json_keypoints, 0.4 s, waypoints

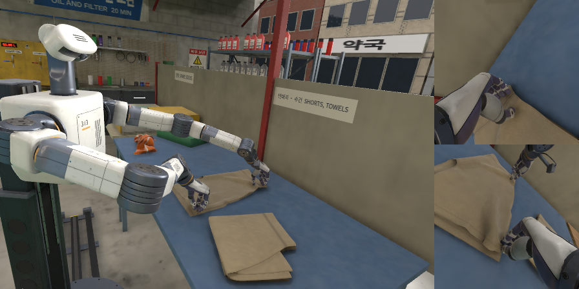R 497 71 35, 0 -1 -100, 86 51 -1, 0, tips 14 38 125, 21 51 126, 2 49 126, -13 47 122, -27 49 110. L 786 341 29, -6 16 -99, -95 -31 1, 34, tips 15 -23 124, 21 -71 126, 4 -72 125, -13 -71 122, -28 -73 109. Base. Camera 550 -807 580, 1 95 -30, 100 2 8
{"right": {"points": [497.4, 72.1, 154.6, 488.5, 66.1, 34.7, 505.8, 76.2, 34.6], "thumb": [13.6, 37.9, 125.0], "index": [21.3, 51.1, 125.9], "middle": [2.4, 48.8, 125.8], "ring": [-12.5, 47.0, 122.0], "little": [-27.2, 49.4, 109.5]}, "left": {"points": [793.8, 322.5, 147.6, 760.8, 333.1, 29.6, 811.7, 349.5, 29.0], "thumb": [14.6, -22.6, 124.2], "index": [21.3, -70.6, 125.6], "middle": [4.0, -71.6, 125.5], "ring": [-12.5, -71.5, 121.9], "little": [-28.0, -73.4, 109.4]}, "base": [0.0, 0.0, 0.000]}

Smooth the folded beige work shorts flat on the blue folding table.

{"right": {"points": [497.3, 72.1, 154.6, 488.4, 66.0, 34.7, 505.8, 76.3, 34.6], "thumb": [20.0, 78.4, 103.3], "index": [17.6, 27.1, 113.6], "middle": [4.7, 36.6, 118.9], "ring": [-12.5, 47.4, 122.0], "little": [-27.1, 49.8, 109.5]}, "left": {"points": [792.9, 323.1, 144.8, 761.5, 330.2, 26.0, 812.7, 347.5, 25.8], "thumb": [14.7, -22.1, 124.3], "index": [21.3, -70.8, 125.7], "middle": [4.0, -71.8, 125.5], "little": [-28.0, -73.6, 109.4]}, "base": [-0.1, 0.1, 0.000]}
